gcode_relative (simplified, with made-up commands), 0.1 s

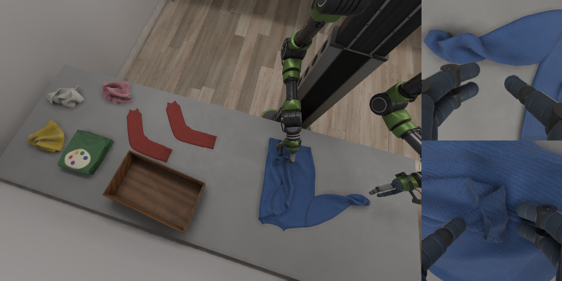R 396 -97 824, 29 10 -95, -77 -56 -29, 51, tips 0 -35 145, 12 33 146, -12 33 146. L 446 302 932, 34 -24 -91, 36 -86 37, 25, tips 0 22 146, 12 -20 147, -12 -21 147. Base. Camera 796 -367 1835, -32 -12 -94, -37 93 1

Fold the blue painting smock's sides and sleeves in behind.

T1 G91 G1 X-1.2 Y-0.6 Z0.1 A0.0 B0.0 C0.0 S51.0
T2 G91 G1 X0.0 Y0.0 Z0.0 A0.0 B0.0 C0.0 S25.8
